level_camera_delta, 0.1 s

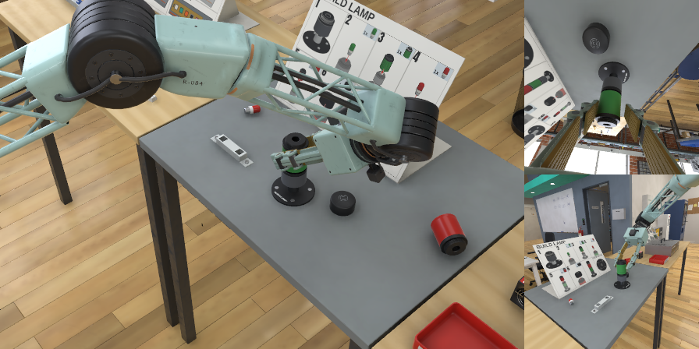R 70 886 994, -49 65 58, -76 1 -65, 66. Base. Camera 1009, 0 69 72, 100 0 0

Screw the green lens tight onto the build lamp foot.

R500497502487479488500 B500500500
